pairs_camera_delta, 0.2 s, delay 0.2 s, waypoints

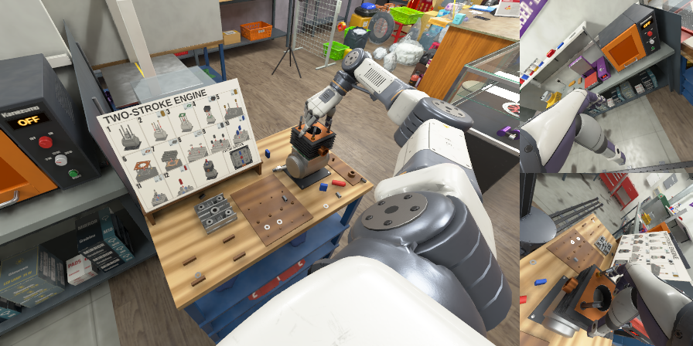R 185 -149 789, -10 57 82, -84 39 -37, 71, tips 16 -12 123, 15 105 123, 6 43 74, -10 40 66, -21 39 60. L -575 232 17, 0 68 73, 70 53 -49, 96, tips 15 12 123, 21 -106 124, 4 -106 125, -13 -107 122, -28 -104 102. Base. Head -44 47. Camera 686, 0 -68 -73

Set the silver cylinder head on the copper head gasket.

R: position x=+0 y=-7 z=-7 rotation rx=+0.5 ry=-0.4 rz=+0.4 grip=+1 thumb thumb_x=-1 thumb_y=-1 thumb_z=+0 index index_x=+0 index_y=+0 index_z=+0 middle middle_x=+0 middle_y=+0 middle_z=-1 ring ring_x=+0 ring_y=+0 ring_z=-1 little little_x=+1 little_y=+0 little_z=-1 | L: position x=+0 y=+0 z=-1 | base forward=+0 left=+0 turn_left=+0.0 | head pan=+0.5 tilt=+0.1
